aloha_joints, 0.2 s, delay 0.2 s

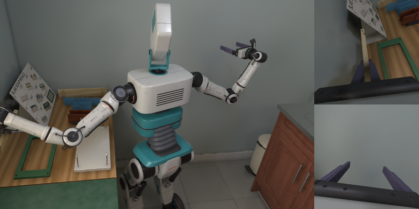R joints -26 57 124 100 -78 103 -23, 174 -628 451, 100 -3 -7, -3 -100 7, 128. L joints -48 59 94 69 -92 96 -77, 221 758 161, 64 -3 -76, -34 -90 -25, 18. Torso joints 326. Base. Camera -1021 718 1004, 71 -47 -52, -52 -85 7
[-0.839, 1.023, 1.634, 1.206, -1.599, 1.671, -1.352, 0.14, -0.445, 0.994, 2.170, 1.738, -1.353, 1.796, -0.398, 1.00, 0.326, 0.000, 0.000, 0.000]

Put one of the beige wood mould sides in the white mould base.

[-0.832, 0.867, 1.741, 1.567, -1.544, 1.842, -1.095, 0.00, -0.445, 0.994, 2.170, 1.736, -1.352, 1.796, -0.399, 1.00, 0.326, 0.000, 0.000, 0.000]
